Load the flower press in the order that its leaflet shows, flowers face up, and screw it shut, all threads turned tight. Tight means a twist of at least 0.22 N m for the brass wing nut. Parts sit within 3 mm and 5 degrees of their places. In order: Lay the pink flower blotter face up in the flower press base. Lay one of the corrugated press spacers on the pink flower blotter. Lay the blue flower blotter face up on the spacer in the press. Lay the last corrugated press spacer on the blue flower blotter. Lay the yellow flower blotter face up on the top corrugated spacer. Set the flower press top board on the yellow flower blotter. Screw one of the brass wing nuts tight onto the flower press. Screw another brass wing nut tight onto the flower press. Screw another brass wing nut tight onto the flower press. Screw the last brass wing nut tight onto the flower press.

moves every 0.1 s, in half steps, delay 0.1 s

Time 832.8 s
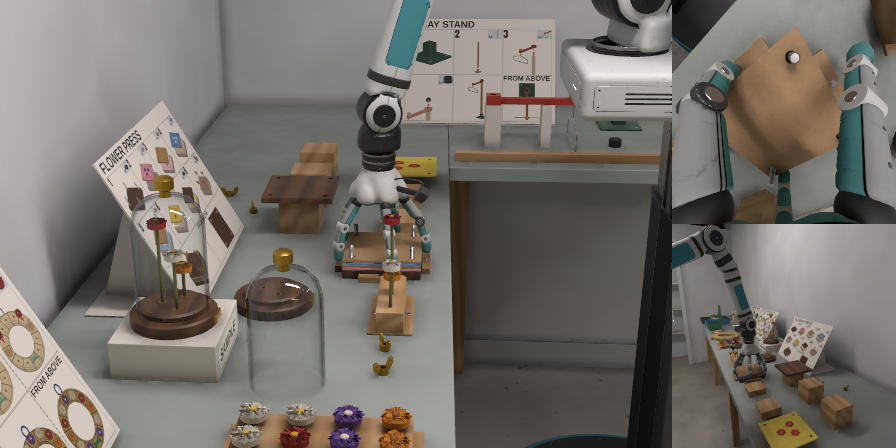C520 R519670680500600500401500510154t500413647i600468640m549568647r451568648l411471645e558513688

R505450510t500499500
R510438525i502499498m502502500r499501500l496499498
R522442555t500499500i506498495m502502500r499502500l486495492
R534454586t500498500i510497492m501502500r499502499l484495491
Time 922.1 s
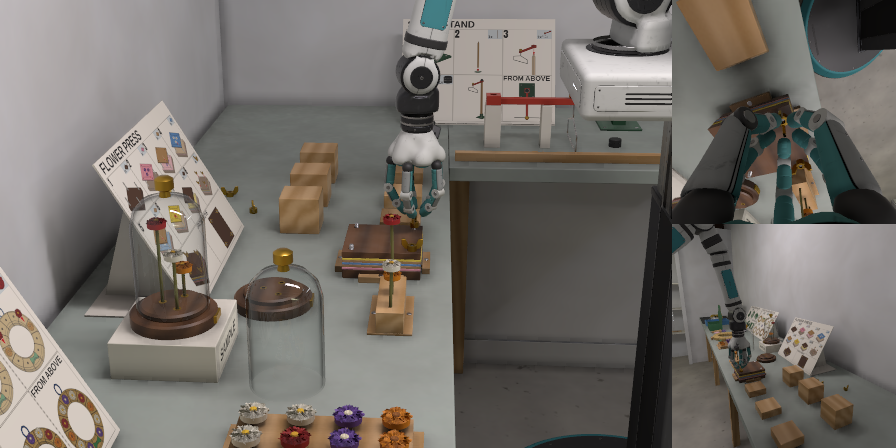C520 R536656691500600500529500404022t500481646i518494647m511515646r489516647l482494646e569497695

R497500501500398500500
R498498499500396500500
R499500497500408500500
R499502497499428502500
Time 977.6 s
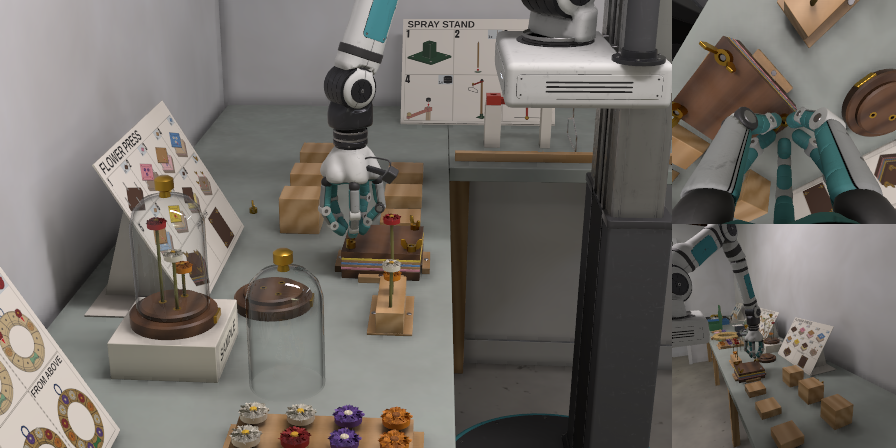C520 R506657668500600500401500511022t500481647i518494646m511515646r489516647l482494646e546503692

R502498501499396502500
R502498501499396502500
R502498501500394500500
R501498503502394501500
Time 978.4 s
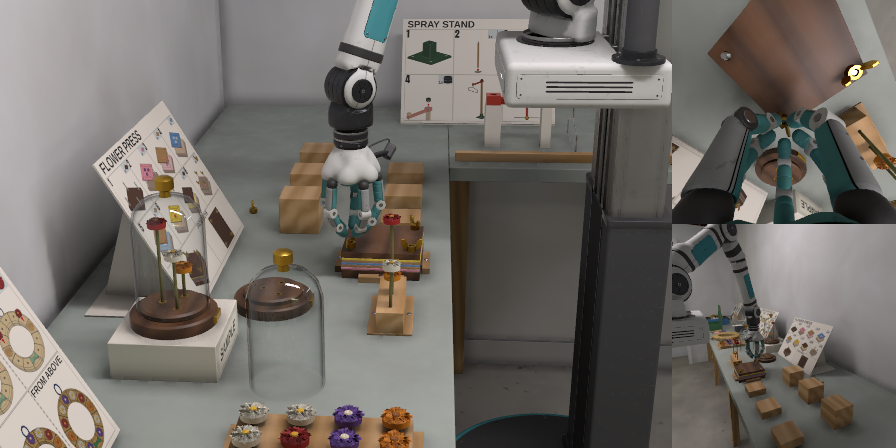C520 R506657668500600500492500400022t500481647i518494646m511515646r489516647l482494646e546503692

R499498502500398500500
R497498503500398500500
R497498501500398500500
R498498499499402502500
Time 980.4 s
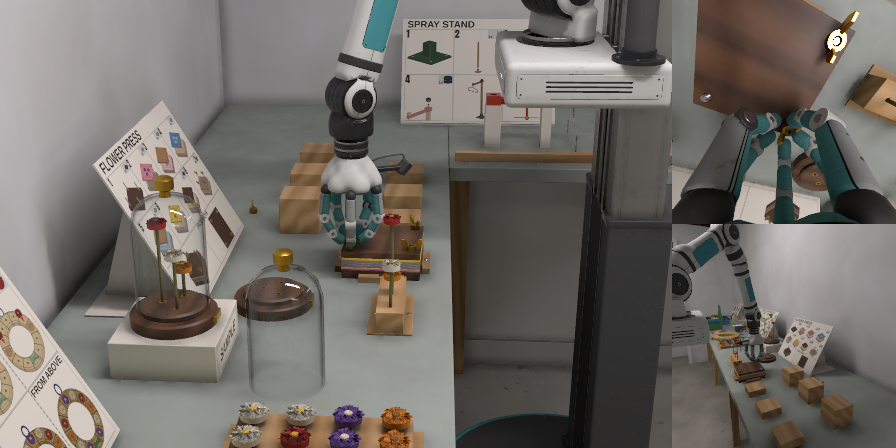C520 R506661669500600500430500428023t500481647i519495646m511516646r489517647l482494646e544506691

R506498500500604500500r500496499
R507498498498604499500m501500501
R505498498497604501500
R505498498500604500500
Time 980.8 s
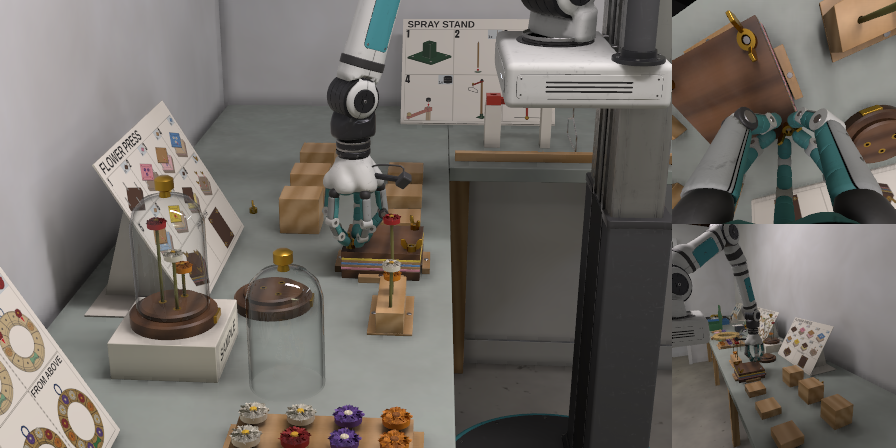C520 R507661669500600500400500499023t500481647i519495647m511516647r489517647l482494646e544506691

R505498498500604500500r499496499
R503500497500606500500i499500499
R501498496500606500500m500500499
R501498498500604500500m499500499
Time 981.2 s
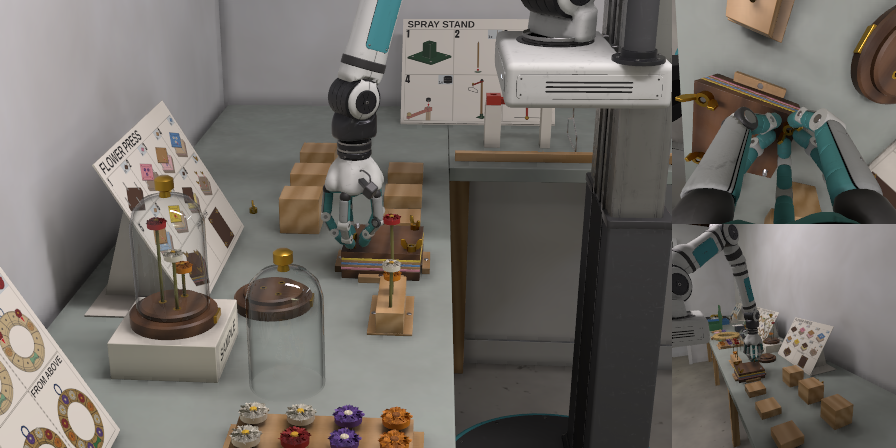C520 R508661668500600500430500571022t500481647i519494647m512516647r489515647l482494646e544506690

R501498498500604500500
R499498497500604500500
R499498497499596502500
R500498500499560502500r498498499
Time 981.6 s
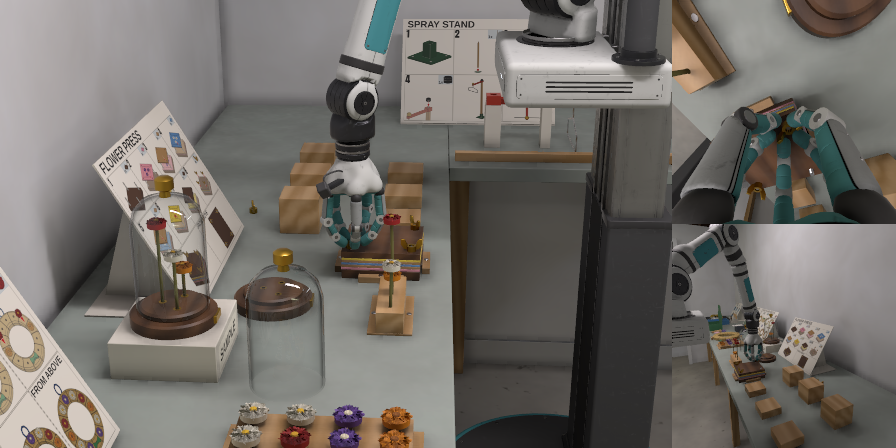C520 R507661667500600501500499600022t500481647i519493647m511516646r489515646l482494646e544506690

R502498501498522499500i499502499
hold
hold
R503484503500480500500r499499500
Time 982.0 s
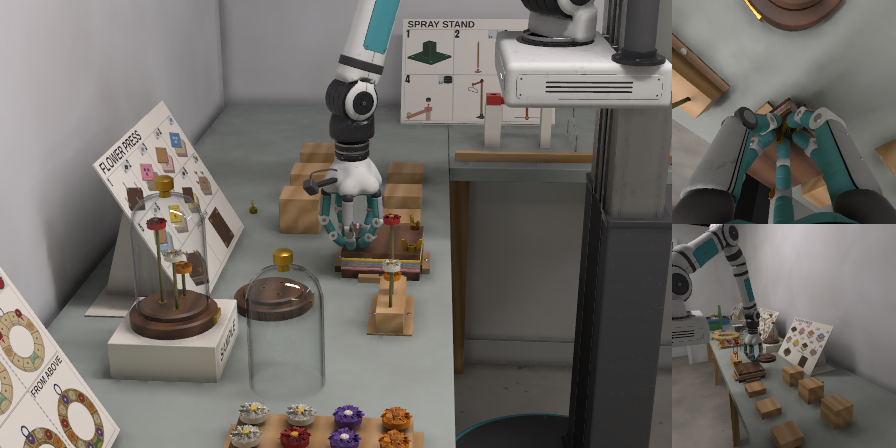C520 R507662666500600500518500598022t500481647i519494646m511516646r488515646l482494646e544507690

R505472504502456501500
R502474507499432502500i499501500
R496484509499412502500i500499500r501501500
R495492509500400500500r501502501
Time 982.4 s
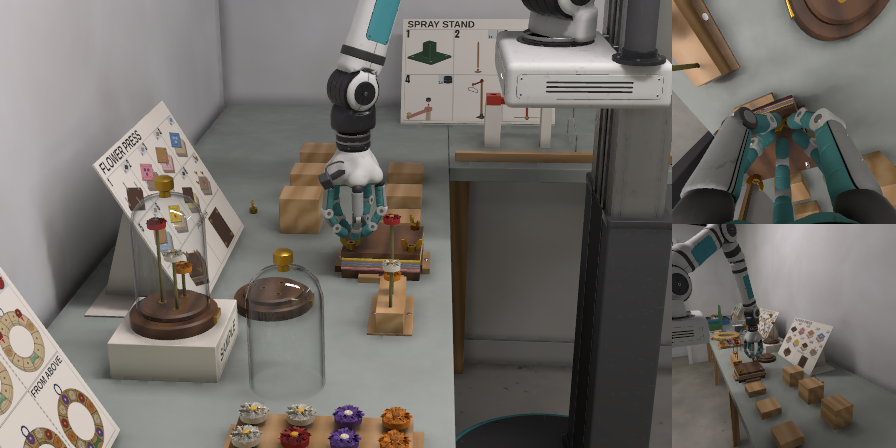C520 R507657667500600500479500598022t500481647i518495646m511516646r487514646l482494646e546503691

R499496504500396500500
R501498503500396500500
R504498501502396501500
R504498501500396500500
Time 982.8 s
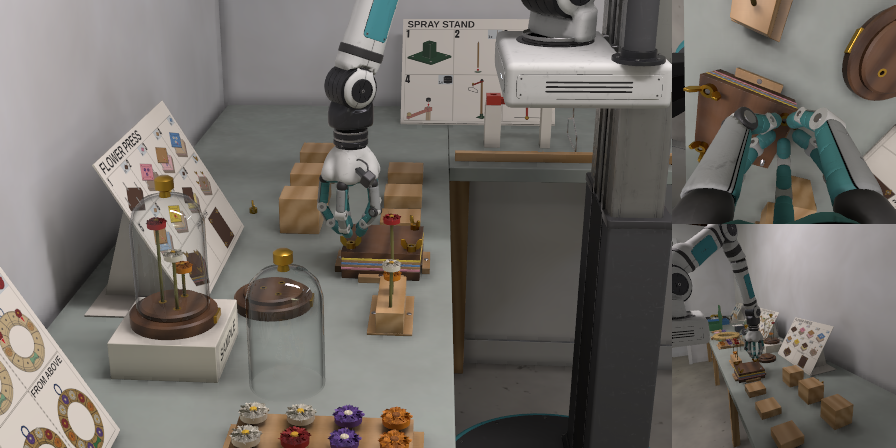C520 R506657668500600500416500554023t500481647i518494646m511516646r488516647l482494646e546503692

R502498501500396500500
R501498503500396500500
R501498503500394500500
R501498503500394500500
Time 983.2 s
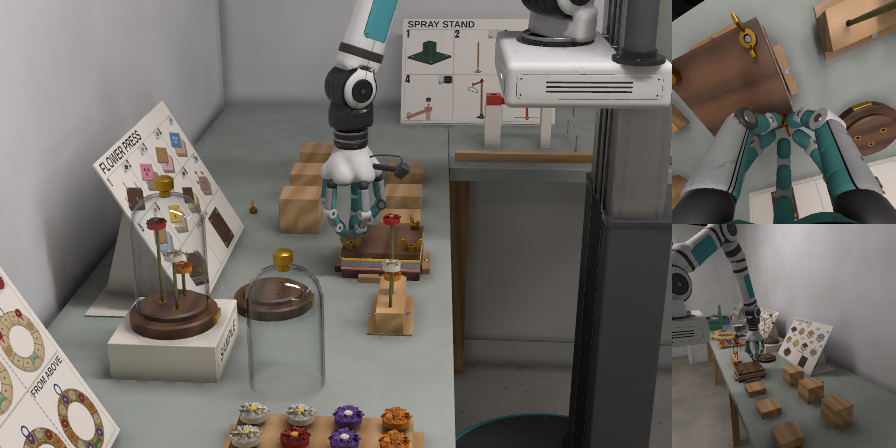C520 R506657668500600500403500478023t500481647i518494646m511516646r488516647l482494646e546503692

R504498501500396500500
R504498501500396500500
R502498501499394502500
R501498503499396502500
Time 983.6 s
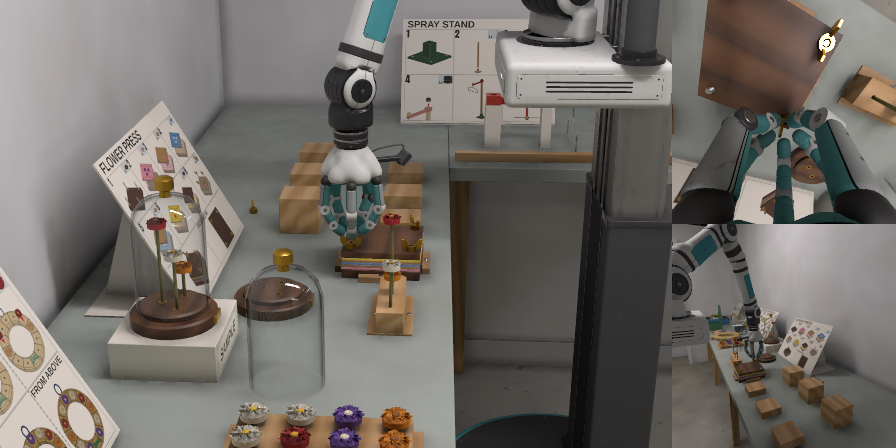C520 R506657668500600500448500414023t500481647i518494646m511516646r488516647l482494646e546503692

R501498503502396501500
R502498501502394501500
R504498501500396500500
R503498503500396500500
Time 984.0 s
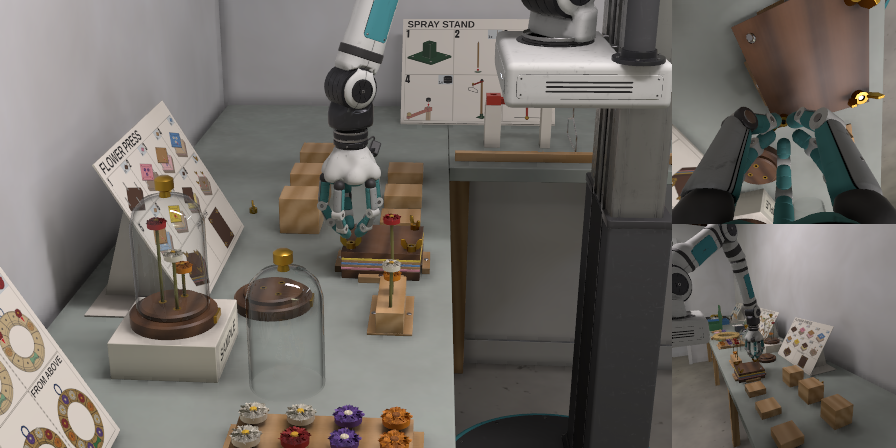C520 R506657668500600500526500403023t500481647i518494646m511516646r488516647l482494646e546503692

R501498503500396500500
R503498499500396500500
R503498497499394502500
R503498497499394502500
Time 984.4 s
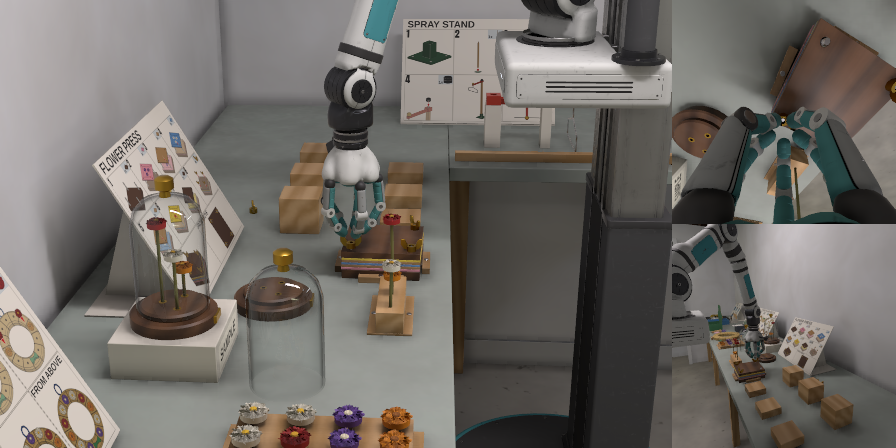C520 R506657668500600500587500451023t500481647i518494646m511516646r488516647l482494646e546503692

R505498498500396500500
R505500498500412500500
R506504500500432500500
R506512502500458500500
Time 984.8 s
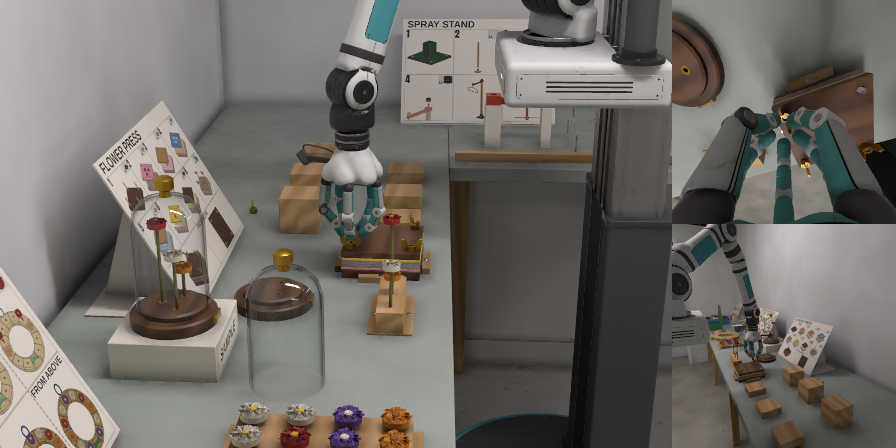C520 R507657667500600500598500520023t500481647i518494646m511516646r488516647l482494646e546503691

R504524501
R502520501
R501508503
hold
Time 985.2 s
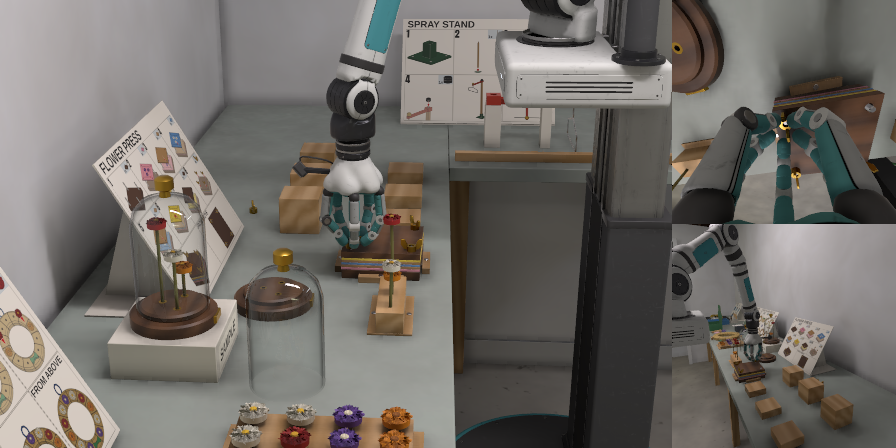C520 R507661667500600500595500532023t500481647i518494646m511516646r488516647l482494646e544506690

hold
R500496500500542500500
R497496497500586500500
R496498499500600500500
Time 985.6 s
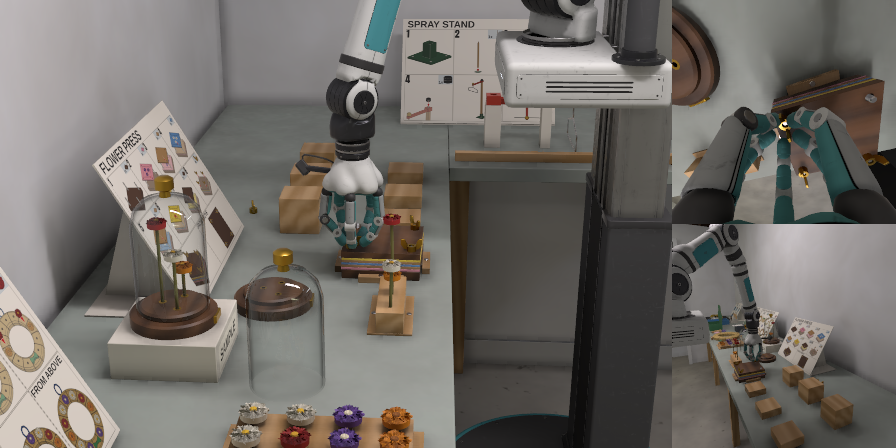C520 R507661666500600500600500510023t500481647i518494646m511516646r488516647l482494646e544506690

R497498501499602502500
R497498503499602502500
R497498503500602500500m500500501
R498498506500604500500t500499500
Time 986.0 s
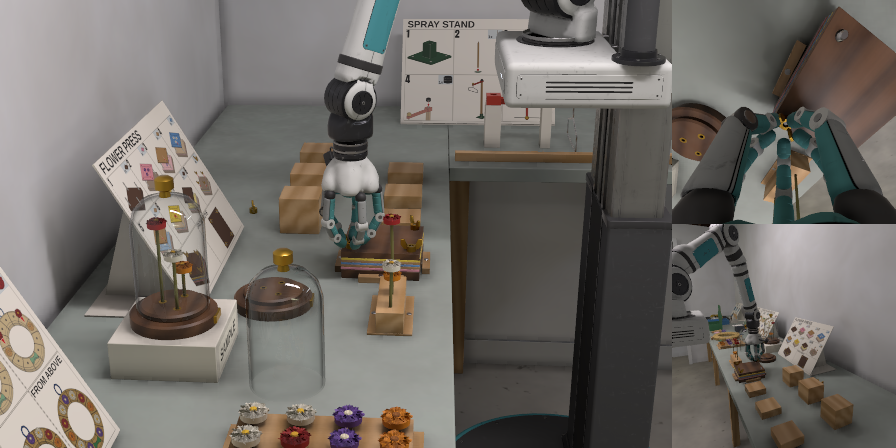C520 R506661666500600500578500438023t500481647i518494646m512516646r488516647l482494646e544507690

R500498506500606500500
R500498506498606499500
R502498507498606499500m500500499
R503498510500606500500
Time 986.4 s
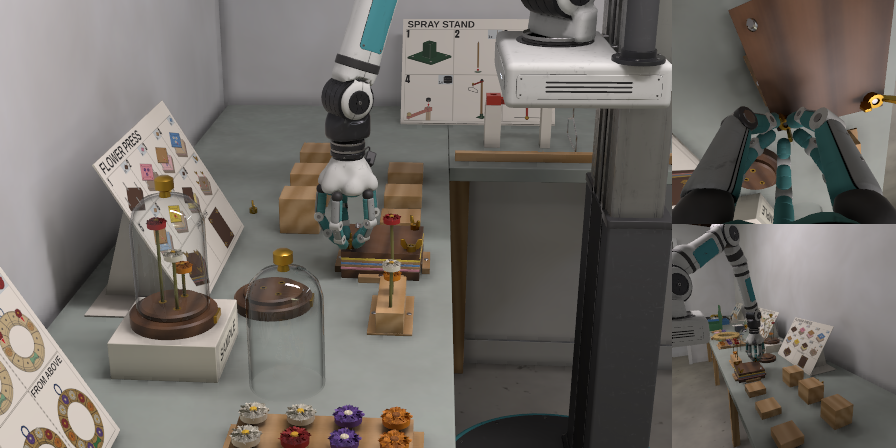C520 R505661667500600500509500400023t500481646i518494646m512516647r488516647l482494646e543507690

R503498508500604500500
R504498506500602500500
R504498506500602500500
R506498507498602499500
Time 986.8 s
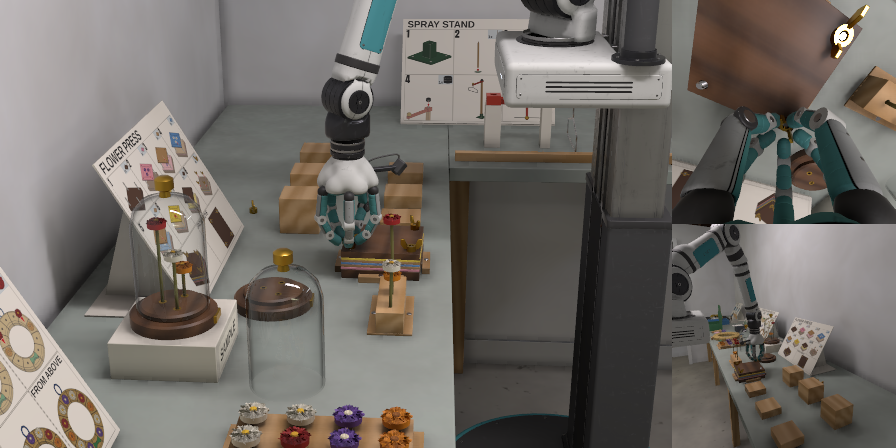C520 R505661668500600500436500423023t500481646i518494646m512516646r488516647l482494646e543507691

R507498505498602499500
R507498505500602500500
R507498503500602500500
R508498501500602500500
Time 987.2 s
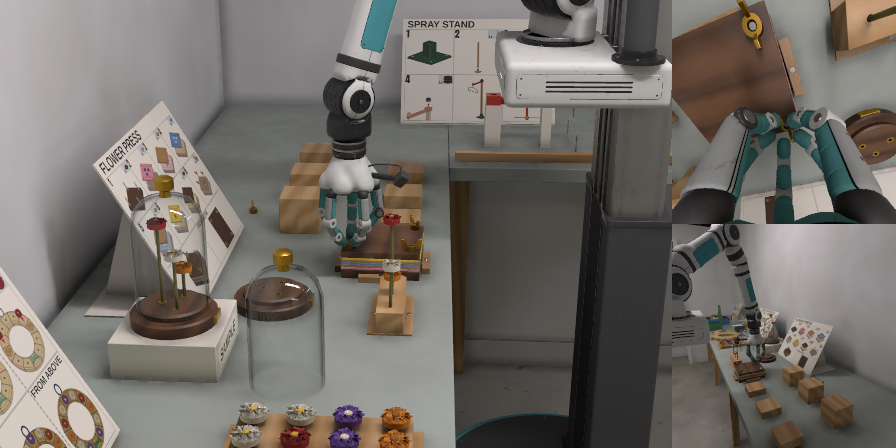C520 R505661669500600500400500490024t500481646i518494646m512516646r488516647l482494646e543506691

R508498501498602499500t500499501
R506498500498602499500m499499501
R506498500500602500500m498499501
R506498500500592500500m498499500
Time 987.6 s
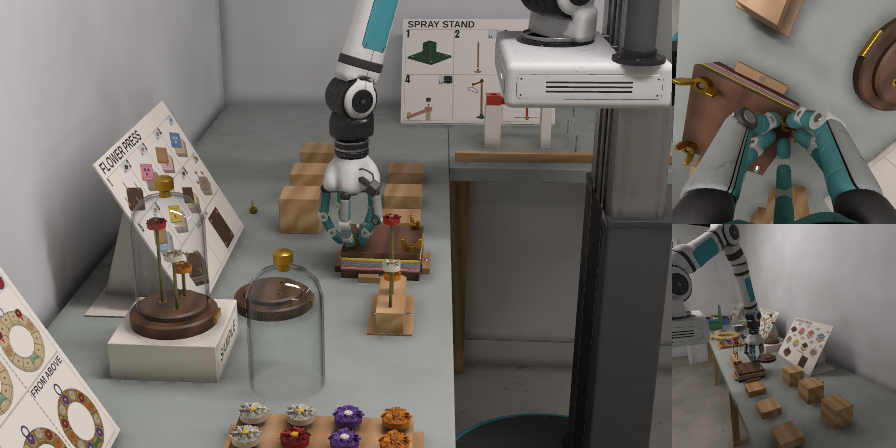C520 R507661669500600500422500563024t500480647i518494646m513516647r488516647l482494646e543506691

R504500501499554502500
R504500501500518500500m497499499
Rm497499499
hold
